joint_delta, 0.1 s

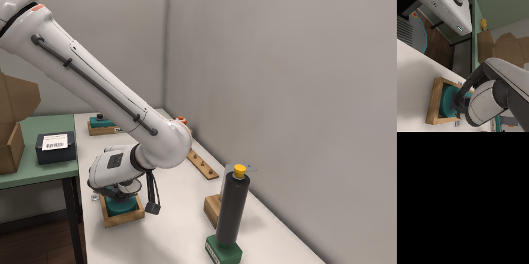R joints 24 20 112 8 98 143, 490 -25 61, 36 37 -86, -71 71 1, 12, tips 15 42 176, 24 88 178, 10 63 90, -14 59 80, -32 59 73. Torso joints 378. Base. Camera 252 -506 494, 68 62 -40, 70 -71 10

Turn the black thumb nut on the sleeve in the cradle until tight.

R505486503498506500502t500499500i500500500m500501500r500500500l500500500 B500500500
